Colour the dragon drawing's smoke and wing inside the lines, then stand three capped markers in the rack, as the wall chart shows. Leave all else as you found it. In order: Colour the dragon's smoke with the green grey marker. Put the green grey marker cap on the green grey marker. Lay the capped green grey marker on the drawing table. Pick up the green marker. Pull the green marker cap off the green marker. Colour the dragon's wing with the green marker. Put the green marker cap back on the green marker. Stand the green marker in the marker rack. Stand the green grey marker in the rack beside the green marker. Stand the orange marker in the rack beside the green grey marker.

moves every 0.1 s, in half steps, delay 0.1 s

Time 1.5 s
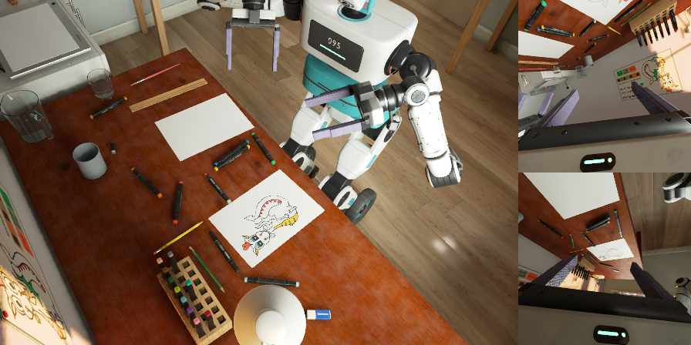C554 R502715508498573432600507504128e464710601 L539700443405529491504483401128e641744433

hold
B505500503
B517500510
B533501519
B546501527
R498502496 L498502496 B552501531
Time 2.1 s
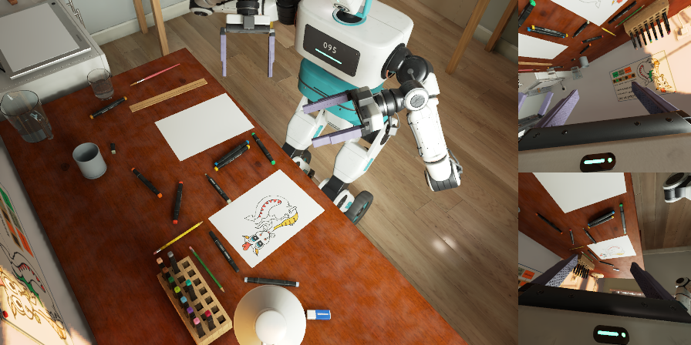C554 R497715498500573432599507508128e458710593 L537700434405529487509483402128e639743429

B550501530
B543501525
B530501518
B514501509
L502498504
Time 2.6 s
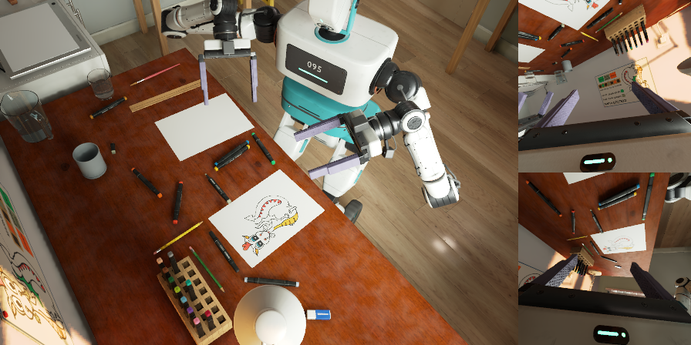C554 R486716472507573432598507518128e438710560 L532700412407529478517484403128e635743416

hold
hold
hold
hold
R492504501500502498460 L488504499504500504460
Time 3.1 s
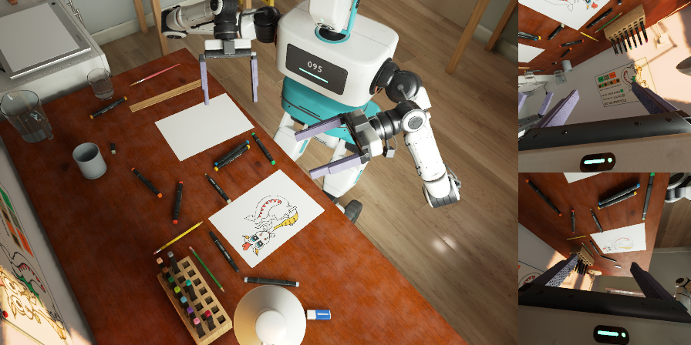C554 R487715472507573432598507517128e437710560 L533700412407529478518483403128e635744416

R484510500501504494460 L474512497509500509460
R470518501501506488460 L454520497516500518460
R458526502500508482500 L440528496522498524460
R450530501498510478500 L438532496523498527460
R447530503498510476460 L446534498523500529460
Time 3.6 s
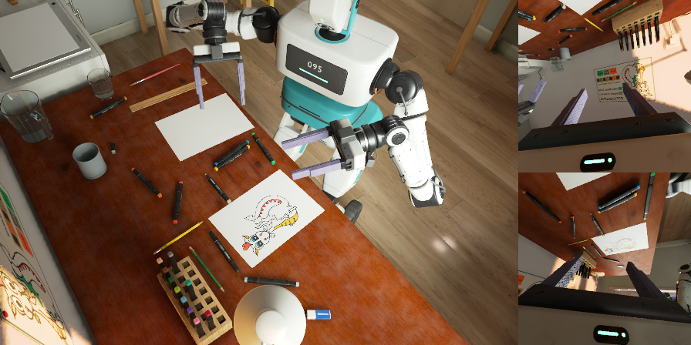C554 R479720473511572432599496512097e440712570 L522705412403518481519500402076e629754422

R449530503498510476460 L456536501523500530471
R454528501496512476460 L464536502523500530500
R458526500494512475460 L472536503523502530500
R460524498494510477479 L480534502523502529500
R462524498494512477500 L488532501523502527500
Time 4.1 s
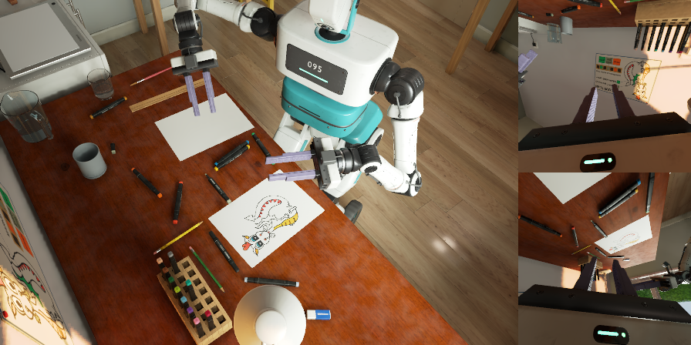C554 R466728473521566428596473503036e449704593 L511715412402494484514527405036e624772444

R464526498492512475500 L492530499525504527500
R466528499490512477500 L498526496528504525500
R468528499490512479500 L503522494530504523500
R470528499490512479500 L505518492530506523500
R470528497490512477500 L505516488530506521500
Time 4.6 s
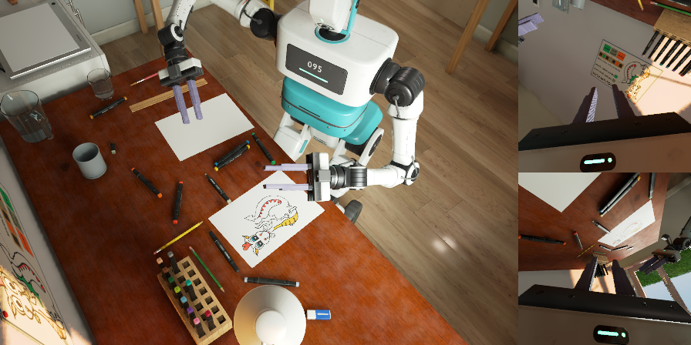C554 R457735472526555420588452496036e454695599 L510722411405475483501553415036e627777459

R473530493490514477500 L507512487530506519500
R473530491490514479500 L508510485532508517500
R475530489490514481500 L508508483533510515500
R477532486490514481500 L508506481533508515500
R476534483492516479500 L508504479533508515500
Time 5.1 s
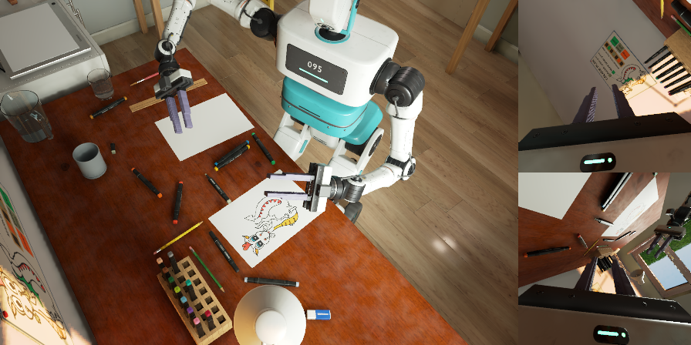C554 R449744470525541412575434491036e454697599 L512725407409465480485575436036e626779465

R478534480492516479500 L508504479533508515500
R479534474492518481500 L506502479533508515500
R479534468494518481500 L506504477535508516500
R480534462496518481500 L505502474535508514500
R480534458496520481500 L503502474533508511500
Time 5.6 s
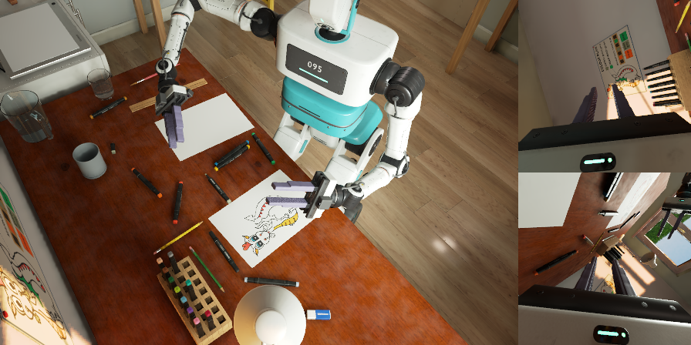C554 R443753463518530406559421486036e450705595 L514726401412459475469588464036e622780468

R484530456498522484500 L500502476533508511500
R488524457501524486500 L500502476535506512500e496500496
R496518461505524486500 L501504474535506512500e499498490
R499514468507524487500 L499506474535508512500e506496481
R500512476509524489500 L497508474535508510500e513492473
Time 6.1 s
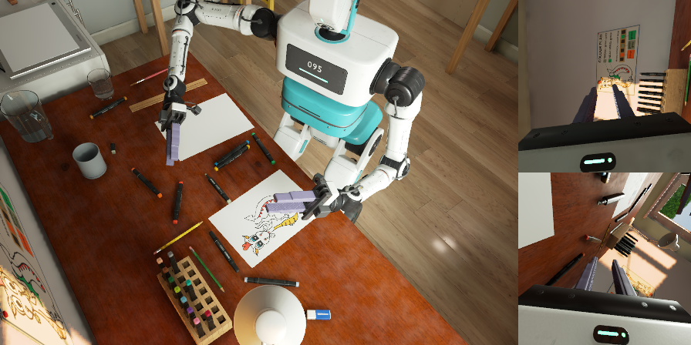C554 R440760452502529404542413474036e447715587 L514727394415459468457590497036e622780466

R500514484509522491500 L494506475535508510500
R499512488511522489500 L491508475535508510500
R497512490515520487500 L489512475535508508500
R495510491515518487500 L489512475536508506500
R495510493517518488500e492508477 L487512474536506506500
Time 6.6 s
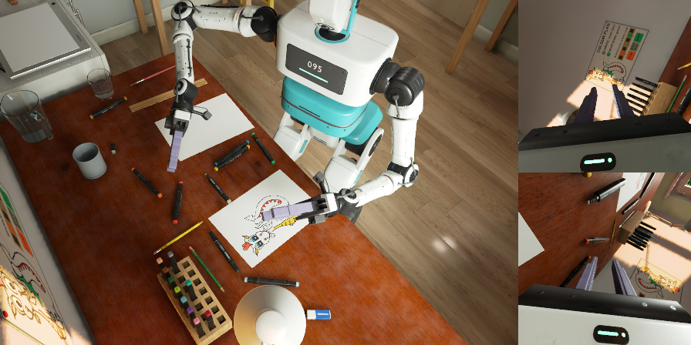C554 R439764447486540410526413457036e444717582 L512729387415464461451582531036e626777457

R492508495517518488500e492508477 L482514476536506506500
R490506497517514488500 L482516478538506506500
R486504497520514486500 L484516480538506504500
R488504497520514484500 L484514482536506504500
R488504497520512486500 L484514484536504502500
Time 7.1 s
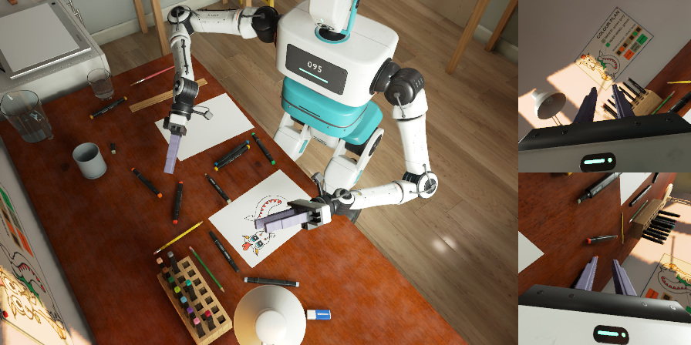C554 R437766446480557421507420440036e442717575 L507733381414474455450563559036e633767439

R486502499520512486500 L483516486538504502500
R486500499520512484500 L485518488538502502500
R486500501520510484500 L485522490536502500500
R486502501520510486500 L485524492536502498500
R486502501520510486500 L486524495538500498500
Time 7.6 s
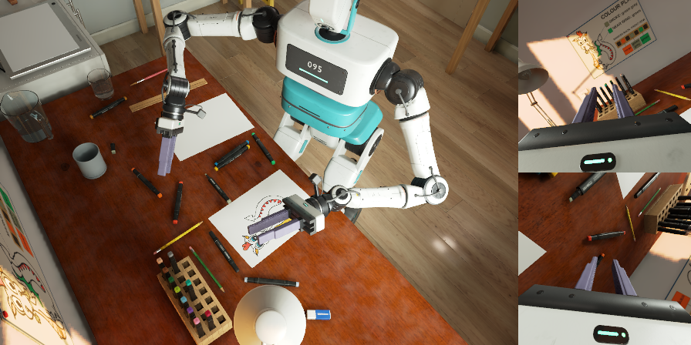C554 R433766446482574435489433427036e439716566 L503738377414490451451537579036e634757427

R488500501520510484500 L486524499538498498500
R488498503520510484500 L486524501536498498500
R486498503520510484500 L486524501536498498500
R488498503520510484500 L486524503536496498500
R487498505520510484500 L485522507537496496500
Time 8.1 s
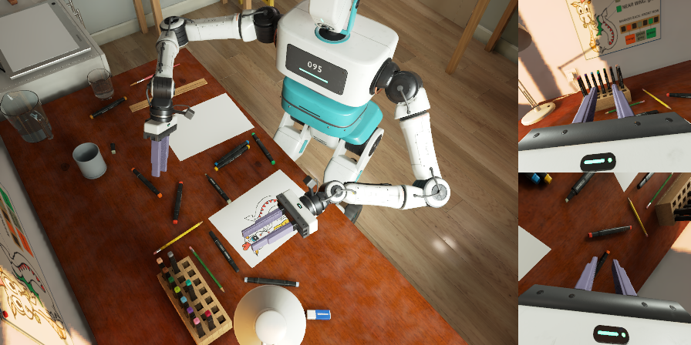C554 R430766447489587452472451417036e438715555 L499745377415510449450508586036e631751420

R487496505520510486500 L487522509537494496500
R489496505522510486500 L487520511537494496500e476484481
R489496505520510484500 L487520513537494496500
R491496505518508486500 L489520513537492494500
R493496505515508487500 L488520517537490494500
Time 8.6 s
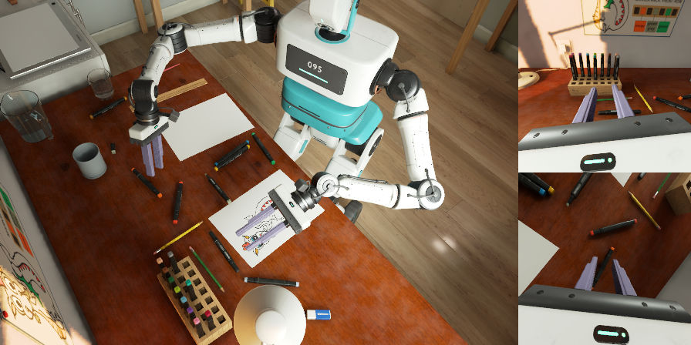C554 R426765448500595470458472413036e438712543 L495751380418531451444481581036e624747415

R494496503511506491500 L488518519537490494500
R496498502507504495500 L488518519535490494500
R498500502504502498500 L488516523535490492500
L487518525535490492500
R500500500 L487516527535488492500
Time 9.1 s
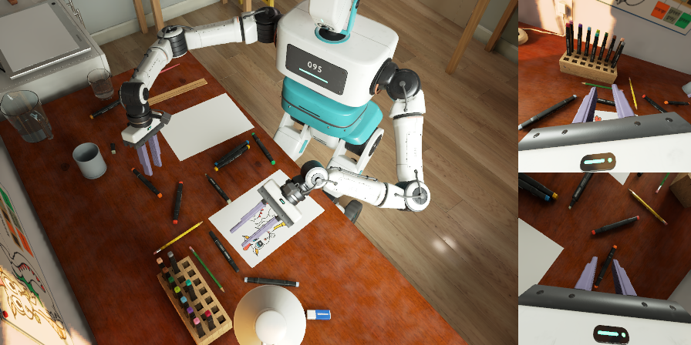C554 R426764449505597477454482413036e438711537 L492756385426553458435460564036e613747413

L487516529533486491500
L487514531533486491500e452492499
L487516533533486491500e454490499
L486514535533484491500
L486514539533484489500
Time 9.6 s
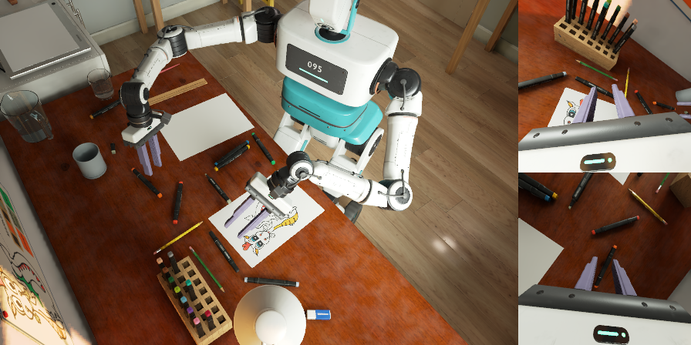C554 R426764449504597477454482413036e438711537 L488760394436570469424449540036e601745413

L486512541531484489500
L486512541531484489500
L486512543531482489500
L485512545531482489500
L485510545529482489500
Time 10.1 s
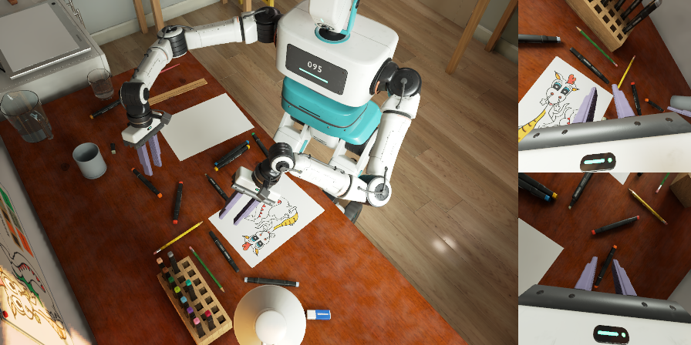C554 R426764449504597477454482413036e438711537 L484764405448584483414449510036e586744416

L485510547529480487500
L485510549529480487500
L483508551527480489500
L485506553527480489500
L485506553527480487500
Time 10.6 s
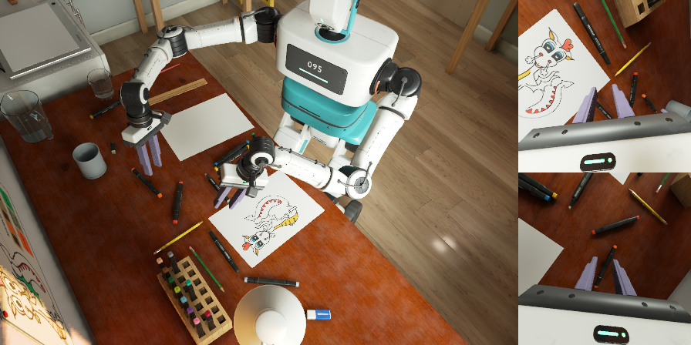C554 R426764449504597477454482413036e438711537 L480766419461592499410461481036e573742422

L485508553527478487500
L484506555527478487500
L484506557527480487500
L485506553526480487500e472486517
L491504531515488491500e485486505
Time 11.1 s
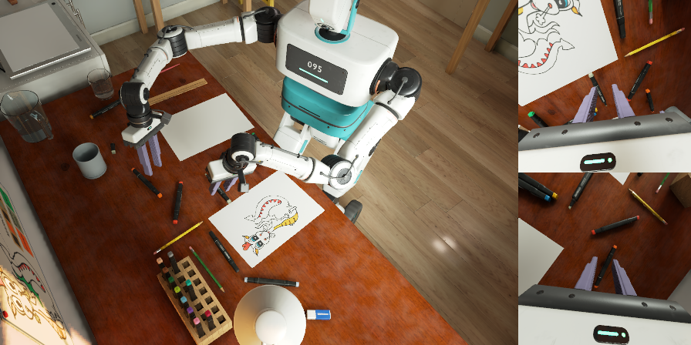C554 R426764449504597477454482413036e438711537 L476768434472594518412482455036e562740430

hold
L500500500
hold
L498502504502498500500
L494504523511490493500e492492503
L488506541519484488500e483484506
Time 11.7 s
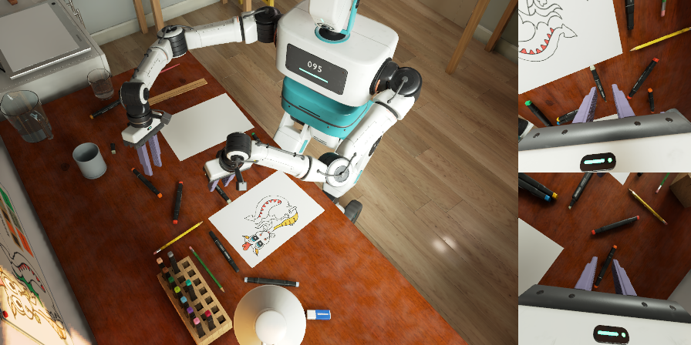C554 R426764449504597477454482413036e438711537 L475768437473594521414487451036e560739431

L488506539517486490500e485488507
L493504527513490493500e494494503
L497502512
hold
hold
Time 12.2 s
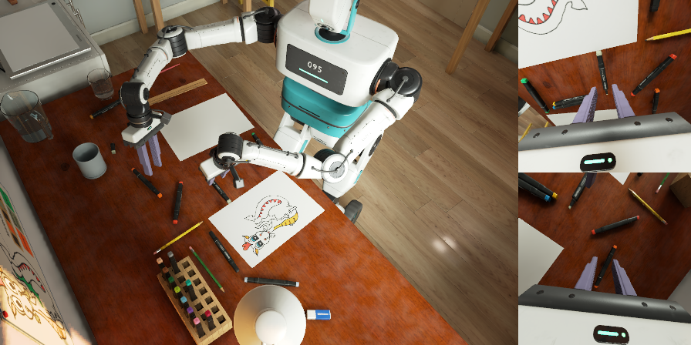C554 R426764449504597477454482413036e438711537 L473770445478593530419500441036e557736432

hold
hold
L500512500500498500500
L500526500
L500538500500498500500
L498544500500498500500
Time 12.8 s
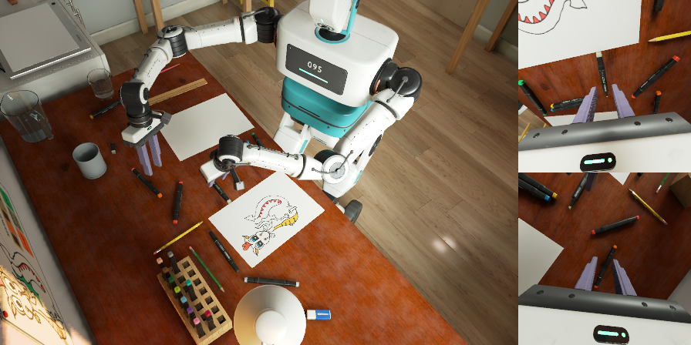C554 R426764449504597477454482413036e438711537 L473773445478593530420500440036e558737432

L498540502
L498530504
L498516502
hold
L500502500500500500464
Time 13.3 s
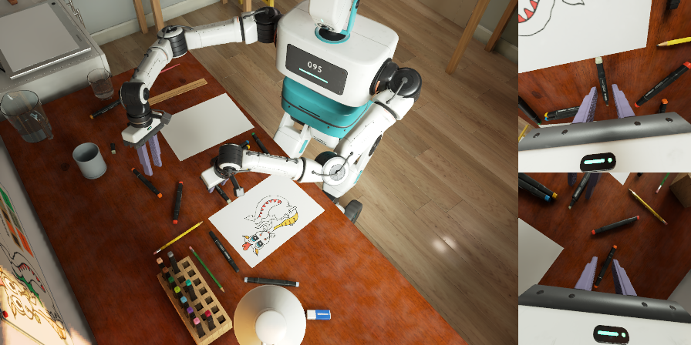C554 R426764449504597477454482413036e438711537 L472781445477593530420500440036e559741434

hold
hold
hold
hold
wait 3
R504500498 L500486498
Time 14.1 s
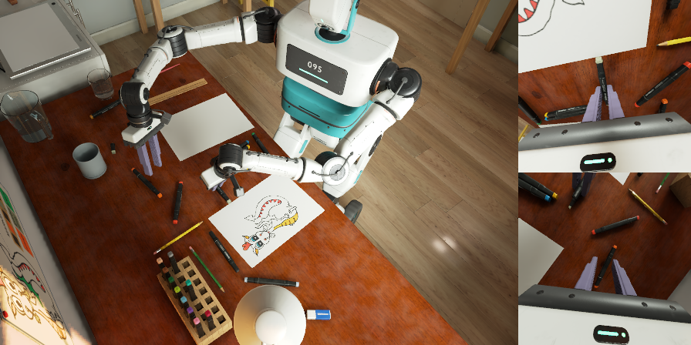C554 R426764449504597477454482413036e438711537 L472781446477593530420500440014e559741434

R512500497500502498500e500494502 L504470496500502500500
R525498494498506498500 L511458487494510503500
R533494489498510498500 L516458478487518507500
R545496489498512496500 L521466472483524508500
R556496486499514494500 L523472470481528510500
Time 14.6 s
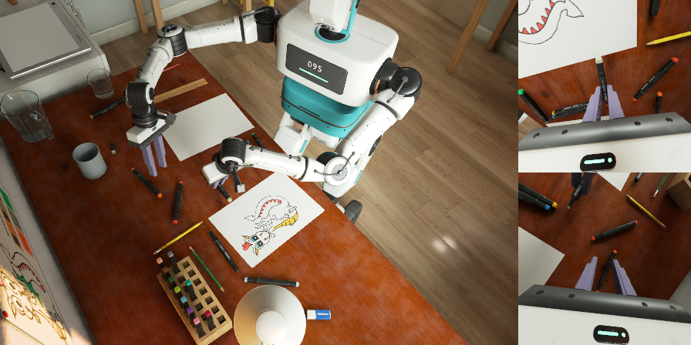C554 R430764448505597476450482415036e438710537 L475773443477593527416495446014e560739431

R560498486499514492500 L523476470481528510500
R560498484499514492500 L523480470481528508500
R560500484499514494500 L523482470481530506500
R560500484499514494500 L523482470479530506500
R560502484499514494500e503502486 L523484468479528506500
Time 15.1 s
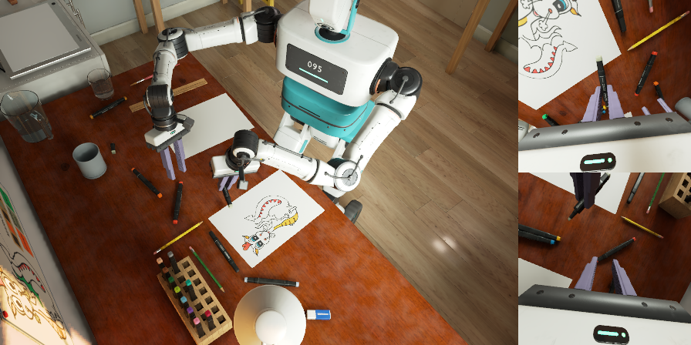C554 R446763443507596474438484423036e439712535 L481767434474595516406479473014e565737424

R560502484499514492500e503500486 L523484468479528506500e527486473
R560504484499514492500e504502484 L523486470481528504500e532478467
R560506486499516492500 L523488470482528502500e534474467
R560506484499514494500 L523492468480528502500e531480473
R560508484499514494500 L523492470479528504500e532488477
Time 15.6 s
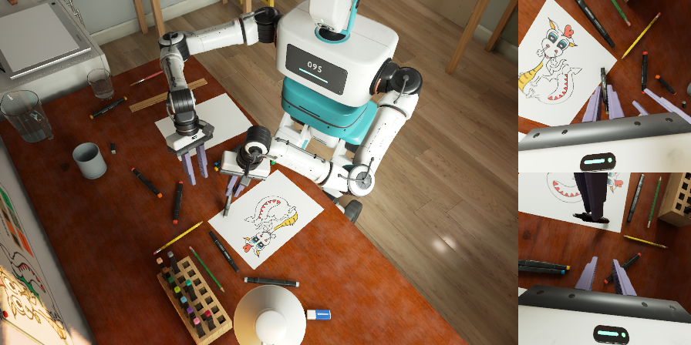C554 R463764439509595472426487433036e440712530 L487763426472596505404472504014e573732416

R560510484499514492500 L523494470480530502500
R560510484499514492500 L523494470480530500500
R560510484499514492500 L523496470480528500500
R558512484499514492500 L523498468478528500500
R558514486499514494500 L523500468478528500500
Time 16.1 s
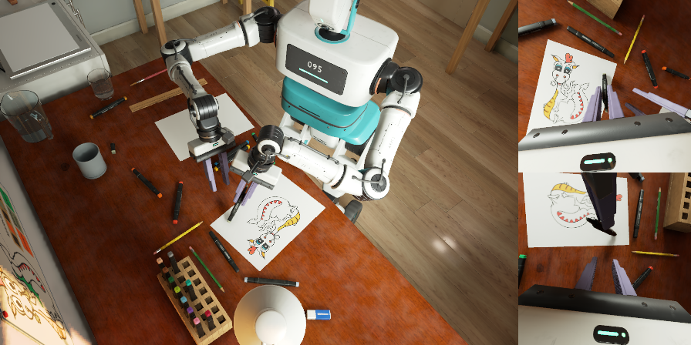C554 R480767434511594469417492444036e443715523 L494761417470595494410474536003e581729411

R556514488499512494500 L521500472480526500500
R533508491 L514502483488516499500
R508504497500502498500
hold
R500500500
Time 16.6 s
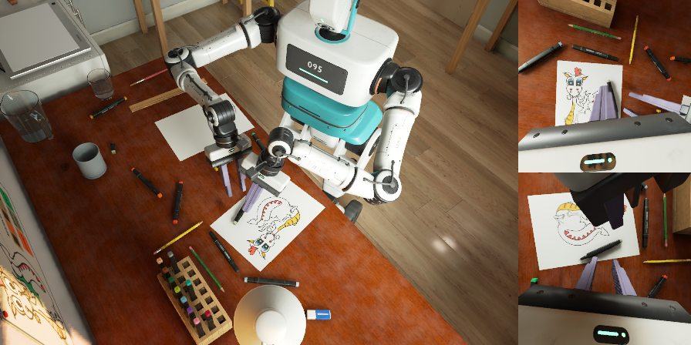C554 R490769431513594467412495452036e445718518 L498761412468594486419480555000e587729408

R500500500 L500500500500500500500
L500500500500500500536
R499498506500498500500 L500500504504500496500
R499496514500496500500 L499500508509500493500
R495494526500492498500 L498500516514498485500
R494494540500488496500 L498502524520498478500e459474508
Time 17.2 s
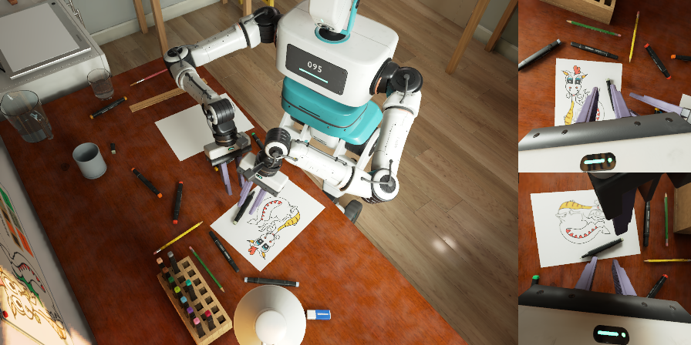C554 R490769433514594468414495450036e445718519 L498761413472596490418481553036e585728409

R491494553500482496500 L497506528525498474500e457458506
R490494563500478496500 L499510528527498473500e457454508
R492498561502480496500 L499512528527498473500e457454512
R493504554502484496500 L497516528525496472500e452466521
R494504538500488496500 L497522526525496474500e447476527
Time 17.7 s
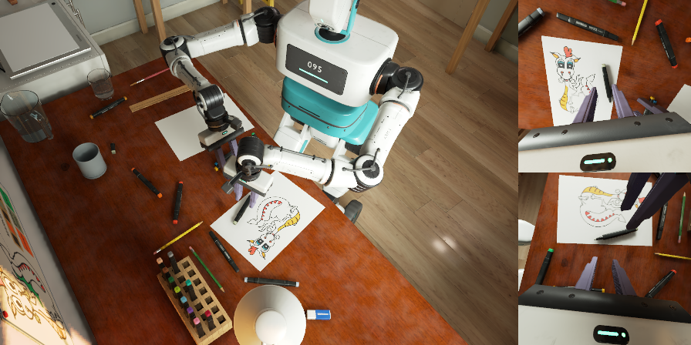C554 R488768449522593471423499436036e440718533 L497764420497599513413491548036e573718411

R496504524500492496500 L497526526523498474500e446478533
R499502512 L500520520518498480500
R500502504500498500500 L499514514511498487500
L499508506507498495500
L500502500502500498500
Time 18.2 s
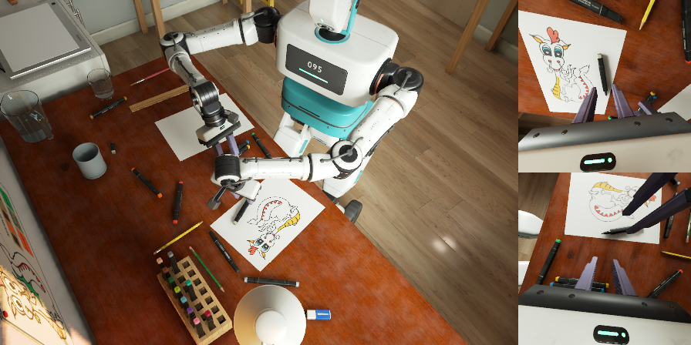C554 R487768453526593472427500432036e439718539 L497769426515594530411500546036e560713420

L500500500
hold
hold
L502512500
L502526504
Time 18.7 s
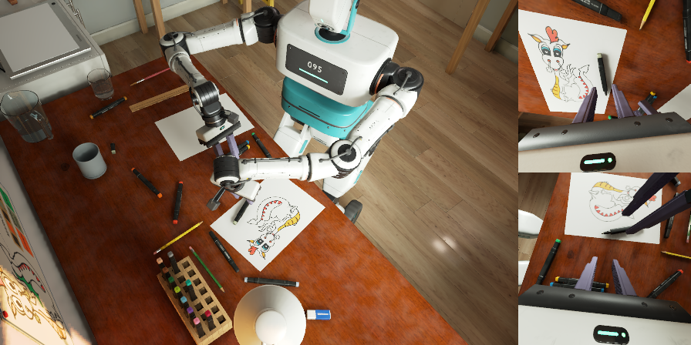C554 R487768453526593472427500432036e439718539 L497769426516594530411500546036e560713420

L503540506
L505546507
L503540506
L502528504
L502514502
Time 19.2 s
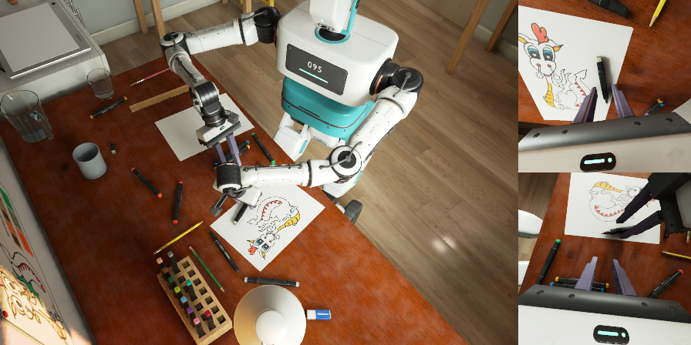C554 R487768453525593472427500432036e439718539 L498780428516594530411500546036e561719420

hold
L500500500
L500500500500500500464
hold
hold
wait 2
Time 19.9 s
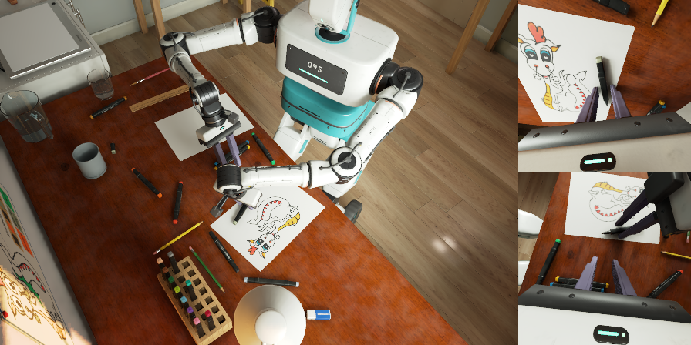C554 R487768453526593472427500432036e439718539 L498781428516594530411500546018e562720420

hold
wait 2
R502498496 L498484498
R505498490 L499468494498502502500
R510498483 L504458484491506509500
R515500475 L509458473486510517500
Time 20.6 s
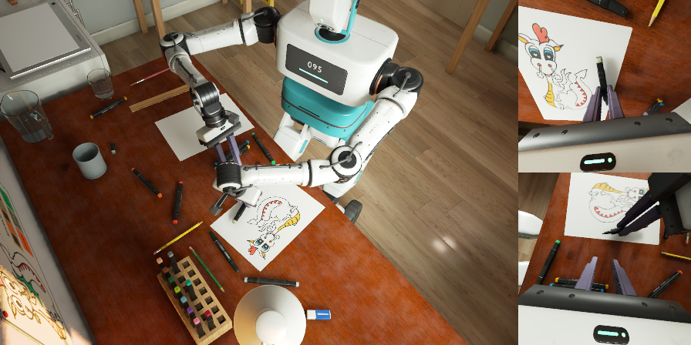C554 R488768452526593472427500432036e439718538 L498777427515594530411500546014e562719420

R522500466 L511462467482512520500e552480461
R524500458 L514470465480514522500
R527502454 L516476465478516522500
R529504453 L514478463476516522500
R529506451 L512482463476514522500
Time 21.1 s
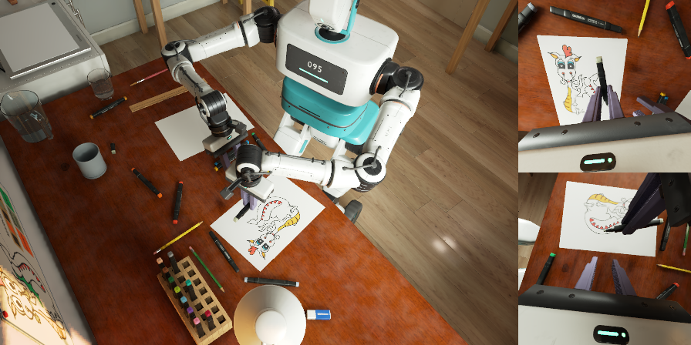C554 R493768443526593473427500432036e442719527 L501768419499599511419493557014e576715410

R529508453 L514484463476514522500
R529510453 L516488463476516520500
R527512454 L514490463474516519500
R522516462 L514494463474514517500
R517520472 L514498463472514517500
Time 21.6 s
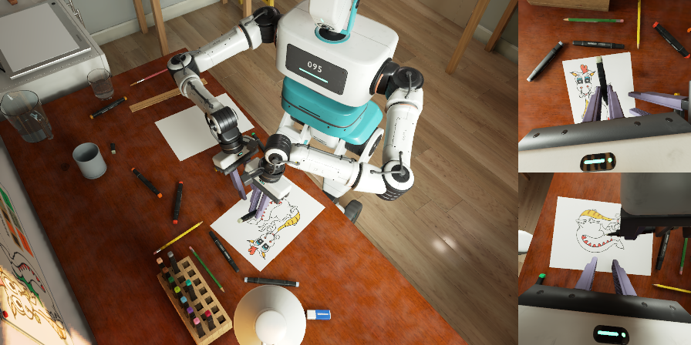C554 R501771429526593473427500432036e449720513 L505764408478597489430492571014e592715404

R510524483 L513504467474514515500
R503526494 L513512471476512514500
R500520500 L508524483485506509500
R500514500 L503530494494502503500
L500520498
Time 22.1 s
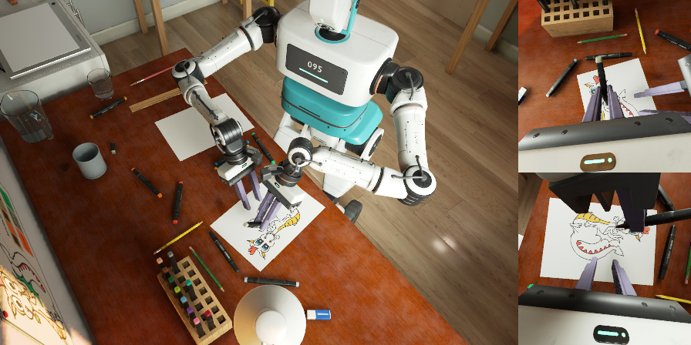C554 R503777425526593473427500432036e452723510 L508766400463589472438500579014e605718402

L500508500
hold
hold
hold
R498510500 L500508502
R498518500e500500500 L502516504
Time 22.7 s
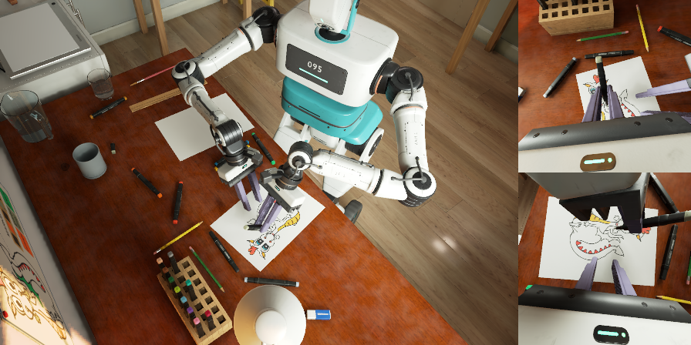C554 R504778425525593472427500432036e452724510 L508769400463588471438500579014e605719402

R500518500 L502516502
R500512500 L502510500
R500508500 L500506500
hold
hold
hold
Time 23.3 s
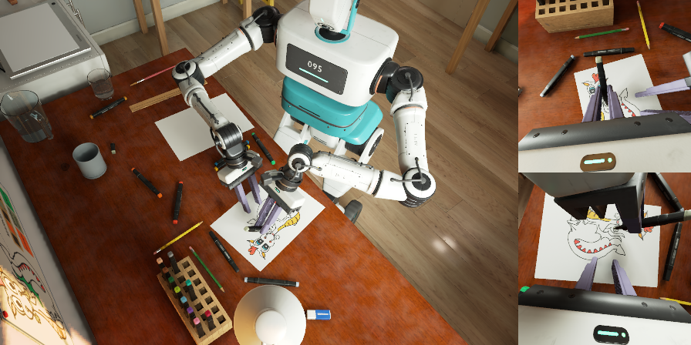C554 R503781425526593472427500432036e452724510 L508772400463588471438500579014e606721403

hold
L496502498
L494500495
hold
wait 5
L502502502
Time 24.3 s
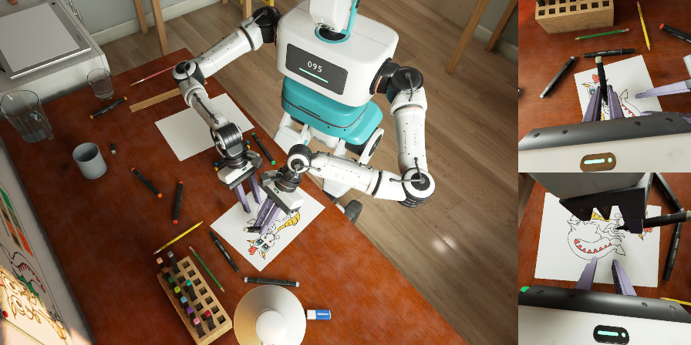C554 R503781425526593472427500432036e452724510 L508772400463588471438500579014e605721403

L499502506
L499500508
L497500508
L499500506
L502502502
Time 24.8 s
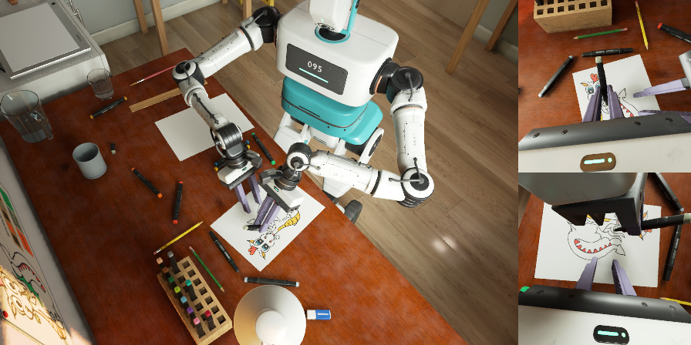C554 R503781425526593472427500432036e452724510 L507772402463588471438500579014e605721403

L504502496e504494498
L505500494e508490497
L505500494e506496499
L504500496
L504500496
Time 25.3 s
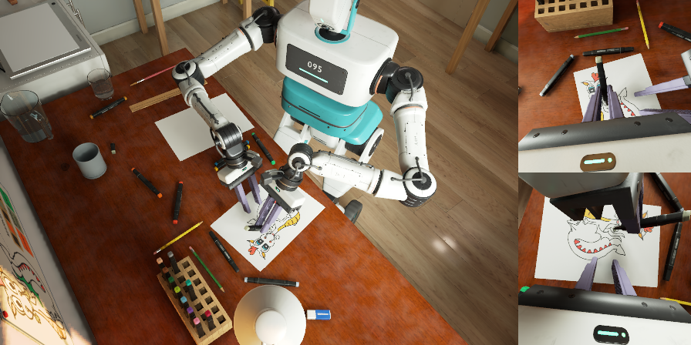C554 R503781425526593472427500432036e452724510 L509772401463588471438500579014e606720402

L501500494
L497502494
L499502494
L501500492
hold
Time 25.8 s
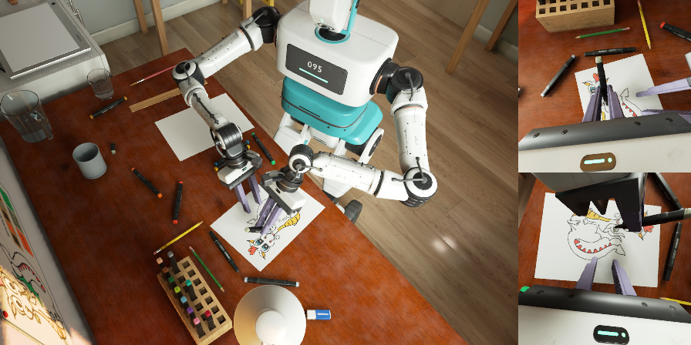C554 R503781425526593472427500432036e452724510 L509772400463588471438500579014e606720402

L496500496
L494500499
L492500503
L493502505
L495502506
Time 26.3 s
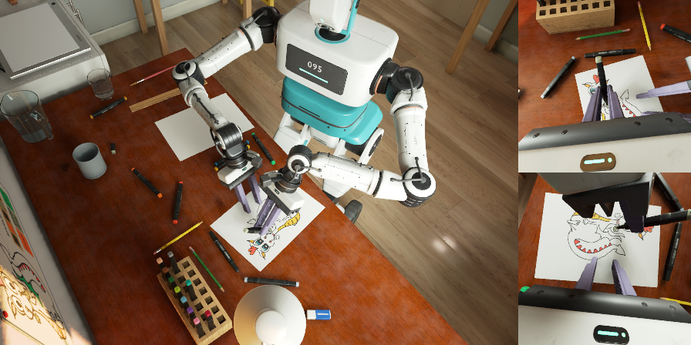C554 R503781425526593472427500432036e452724510 L508772399463588471438500579014e606720402

L497500508
L499500508
L496502504
L494502497
L497500494
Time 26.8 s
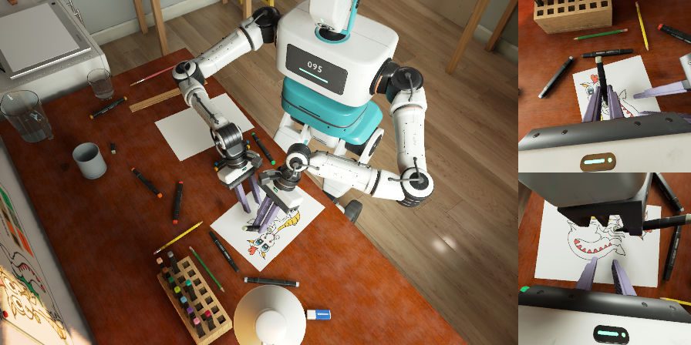C554 R503781425526593472427500432036e452725510 L507772401463588471438500579014e604720403

L499500494
L503500494
L505502494
L503502494
L501500492
